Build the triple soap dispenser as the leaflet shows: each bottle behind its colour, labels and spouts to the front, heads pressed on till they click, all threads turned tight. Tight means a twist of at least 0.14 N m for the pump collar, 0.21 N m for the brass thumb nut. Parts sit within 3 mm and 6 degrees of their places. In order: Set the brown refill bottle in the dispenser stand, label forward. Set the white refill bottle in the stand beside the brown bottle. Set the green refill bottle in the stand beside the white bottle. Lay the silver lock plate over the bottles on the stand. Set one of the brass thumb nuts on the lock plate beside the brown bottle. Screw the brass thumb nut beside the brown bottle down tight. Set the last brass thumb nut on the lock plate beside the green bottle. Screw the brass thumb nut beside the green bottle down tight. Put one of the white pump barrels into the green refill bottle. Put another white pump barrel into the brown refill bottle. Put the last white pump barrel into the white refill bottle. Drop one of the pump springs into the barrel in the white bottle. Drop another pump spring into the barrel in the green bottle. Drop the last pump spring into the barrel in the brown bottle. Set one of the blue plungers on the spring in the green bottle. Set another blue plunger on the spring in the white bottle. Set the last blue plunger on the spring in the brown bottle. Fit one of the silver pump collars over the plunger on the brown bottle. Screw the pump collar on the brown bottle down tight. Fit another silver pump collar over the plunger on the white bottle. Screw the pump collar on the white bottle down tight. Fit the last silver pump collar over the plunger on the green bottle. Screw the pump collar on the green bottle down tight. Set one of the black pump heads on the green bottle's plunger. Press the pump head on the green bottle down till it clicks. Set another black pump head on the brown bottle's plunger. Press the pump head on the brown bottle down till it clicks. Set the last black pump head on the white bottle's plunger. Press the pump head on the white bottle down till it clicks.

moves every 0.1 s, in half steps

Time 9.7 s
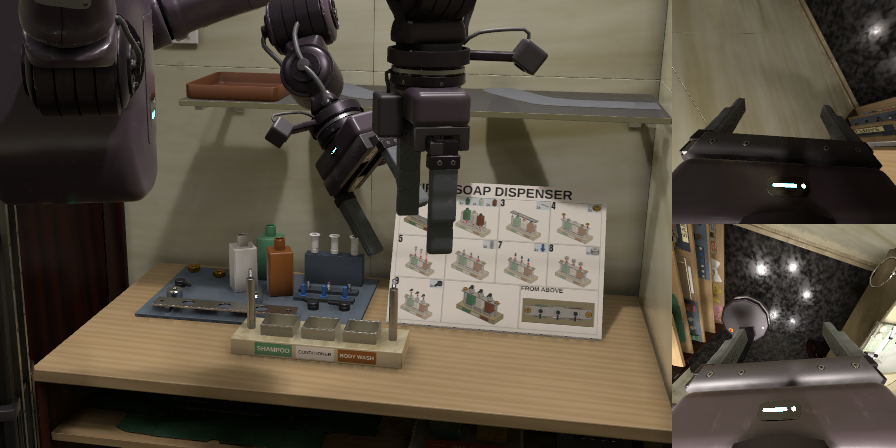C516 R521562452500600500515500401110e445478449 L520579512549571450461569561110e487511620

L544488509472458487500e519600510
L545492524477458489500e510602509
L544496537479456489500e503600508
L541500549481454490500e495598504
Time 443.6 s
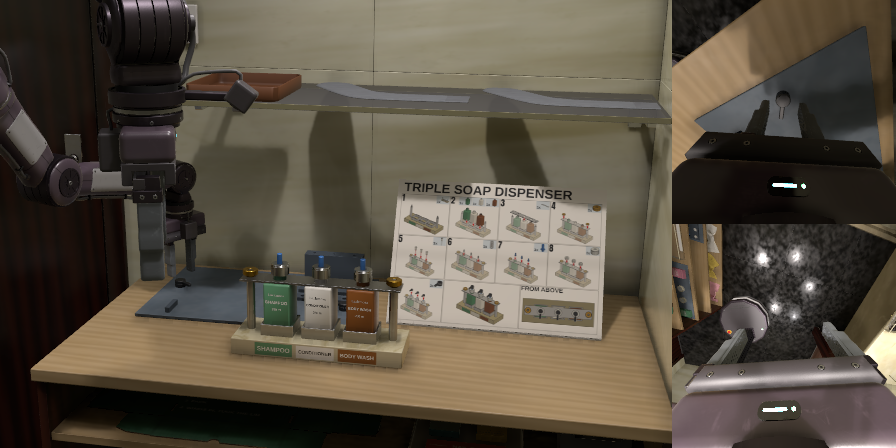C516 R458572465500600500516500401110e383490460 L416672743501600500569499572041e370601666

hold
hold
L496514499500502500500
L494528502500504500500
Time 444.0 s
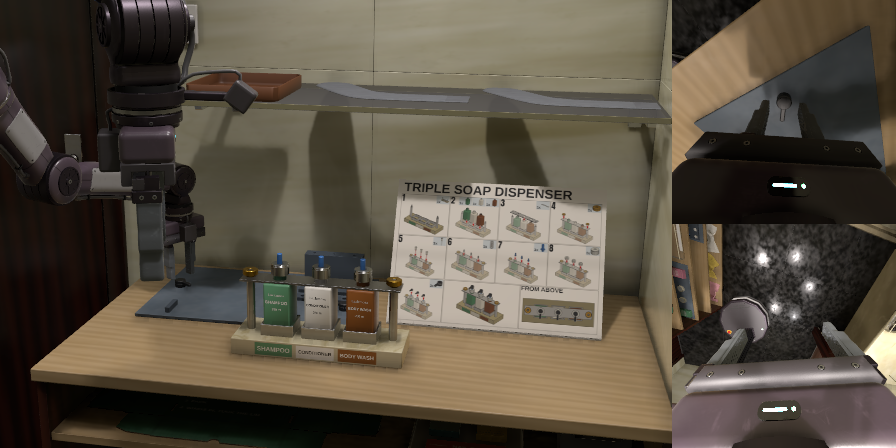C516 R458572464500600500516500401110e383490460 L415675742501600500570499572041e370600667

L494530502
R497500499 L496526501
L497516499
hold
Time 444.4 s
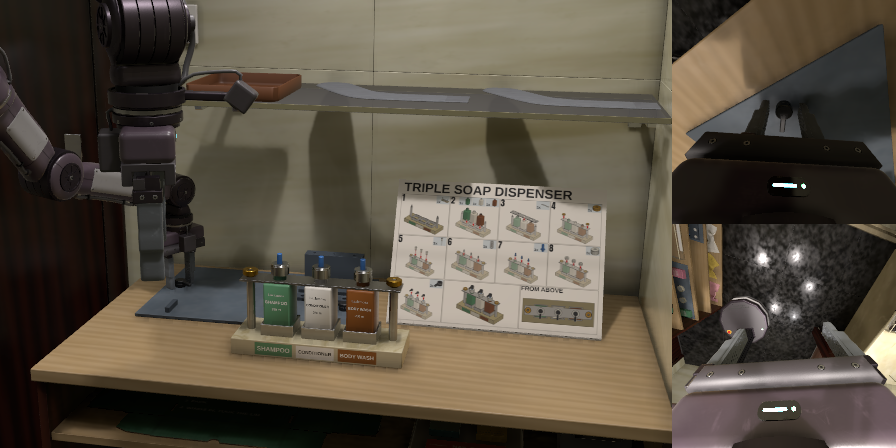C516 R458572465500600500516500401110e383490460 L415679743501600500570499571041e370599669

hold
L499498498500500500478
hold
hold
hold
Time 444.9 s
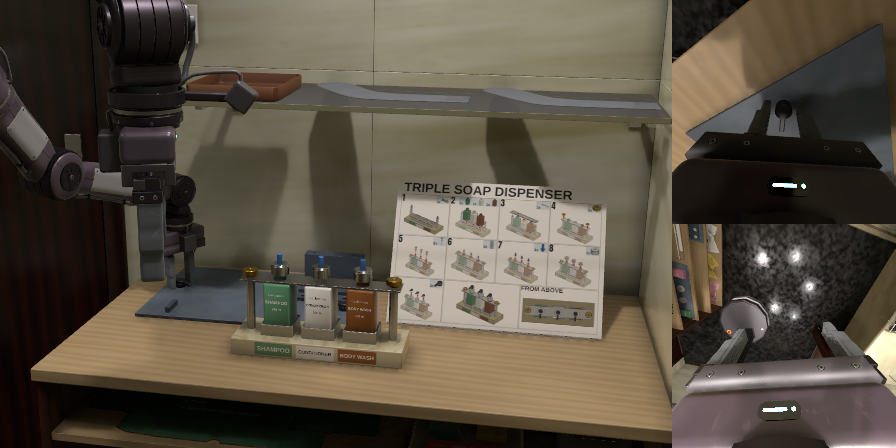C516 R458573465500600500516500401110e383490460 L415679743501600500570499571030e370598669

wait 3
L497498499500500500495
hold
hold
L497482499
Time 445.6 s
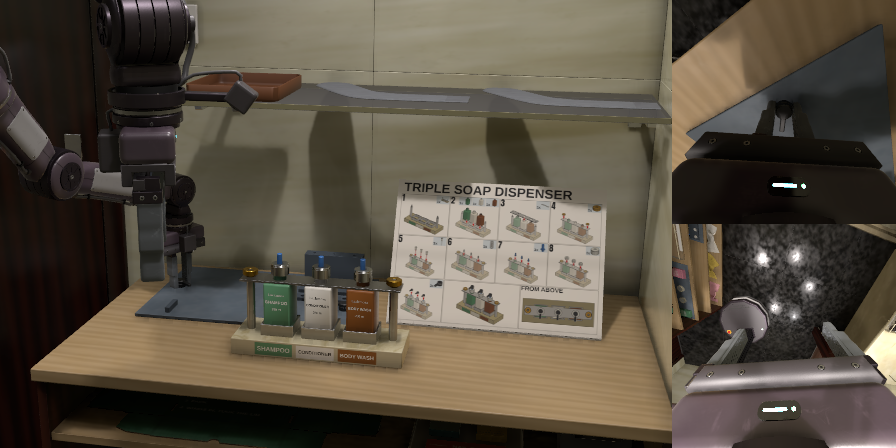C516 R458573465500600500516500401110e383490460 L415679743501600500570500571023e370598669

L497470499
L499478496
hold
L499498498
hold
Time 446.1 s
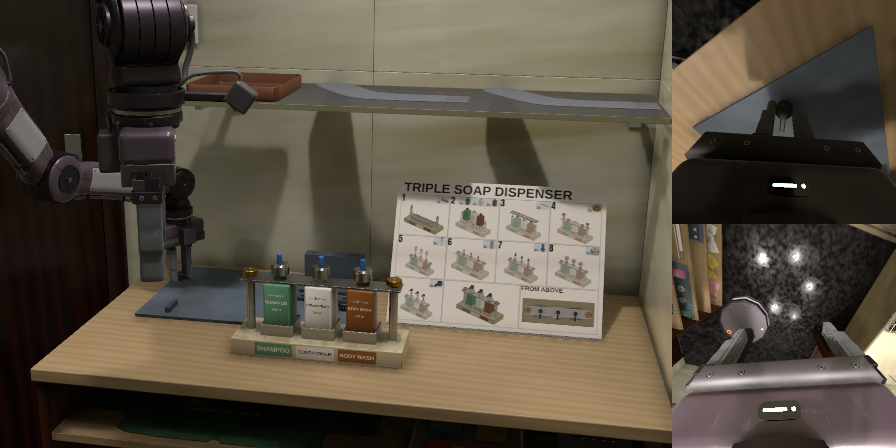C516 R458573464500600500516500401110e383490460 L415675743501600500570500571023e370600668

hold
hold
R497494499 L497494499
R497484499e504484501 L497482499e502484499
R497468499e504468501 L497468499e503466501
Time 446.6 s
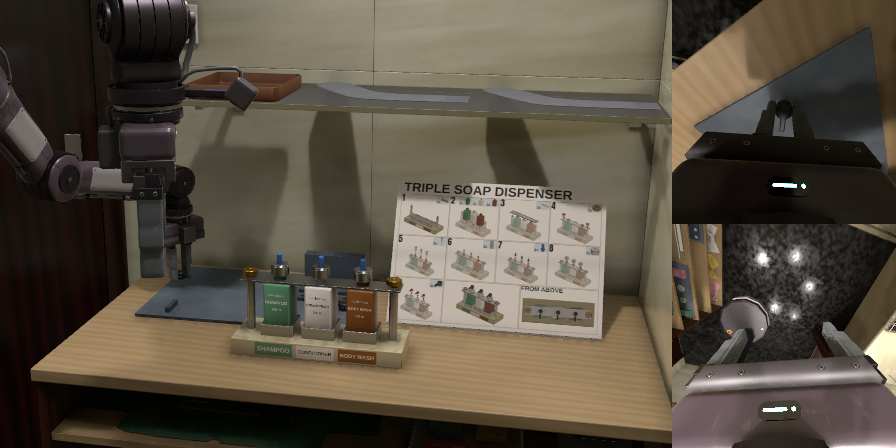C516 R458571465500600500516500401110e383488460 L415674743501600500570499571023e370599667

R497456499e505458502 L499454498e503458501
R497448497e504456505 L499446498e502460499
R497452499e503458503 L497452499e502460499
R497460499e505460502 L497458499e501458502
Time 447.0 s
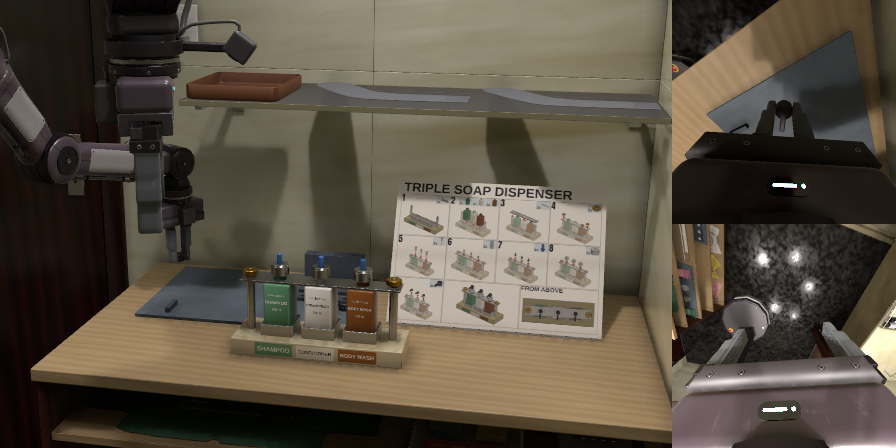C516 R458560464500600500516500401110e382479460 L415663743501600500570499571023e370590667

R497462499e505460502 L499462498e501458502
R497462499e504462501 L497462499e501458502
R497464499e504462501 L497462499e501458502
R497472499e506464498 L497468499e501458504
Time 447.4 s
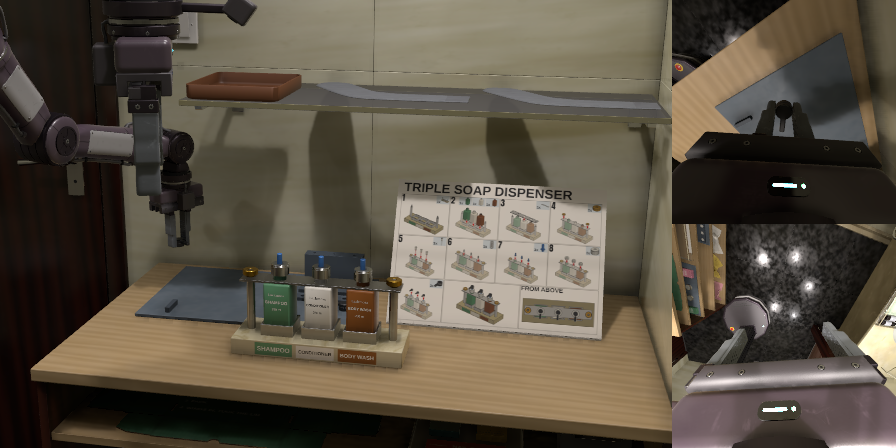C516 R458553465500600500516500401110e383470460 L415656743501600500570499571023e370581667

R497486499e508478497 L497482499e503468503
R497496499
hold
L499498498
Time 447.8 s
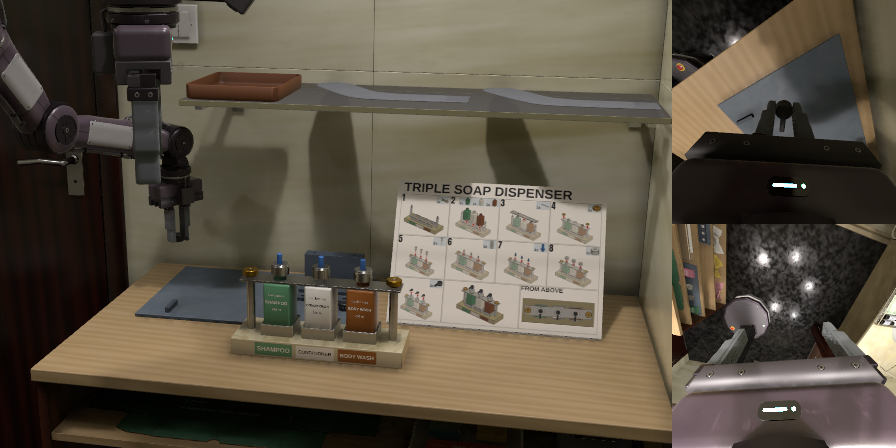C516 R458550465500600500516500401110e383467459 L415653743501600500570500571023e370577668

hold
L499498498
L509494484500506500500
L522492466500512500500
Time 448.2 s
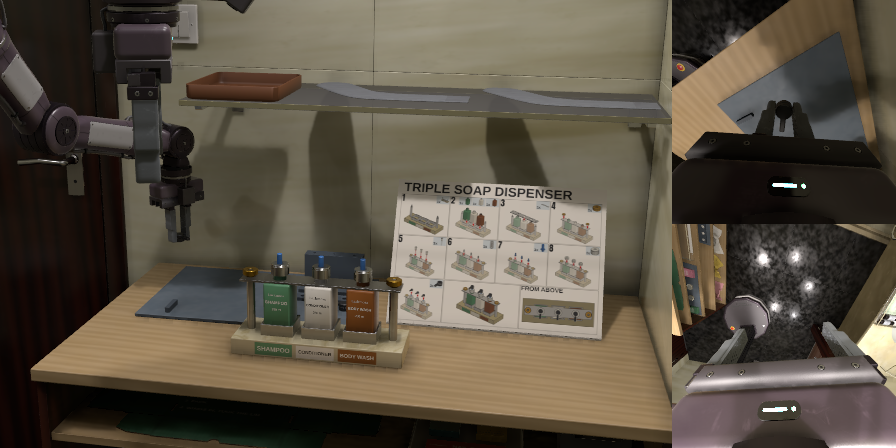C516 R458550465500600500516500401110e383467460 L416653742501600500572499570023e370578667

L536490446500518500500
L549486429500524500500
L555484418500526500500
R497500497 L559484417500528500500
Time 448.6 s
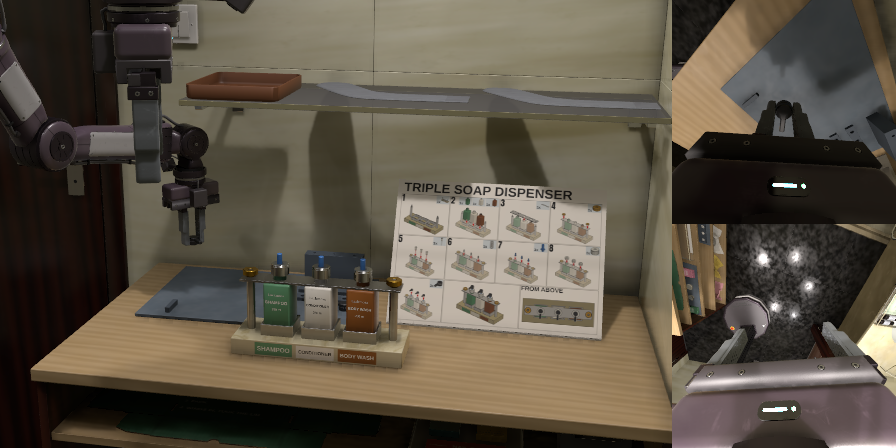C516 R458550465500600500516500401110e383467460 L426650727501600500582499557023e371583657

L559484417501530502500
L559482417498528501500
L557478417498528501500
L558472419500528500500
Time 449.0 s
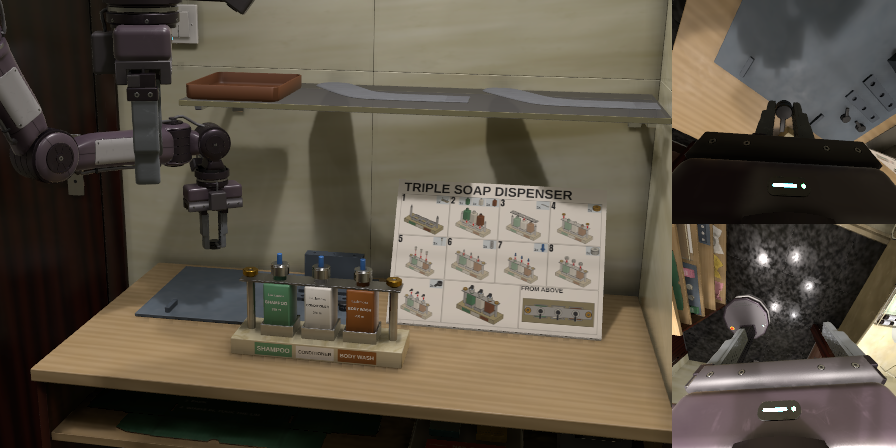C516 R458550464500600500516500401110e383467459 L440646709500600500593500537023e374586649

L559470417499528498500
L557470417497528499500
L557470417497530499500
L558472419499530498500
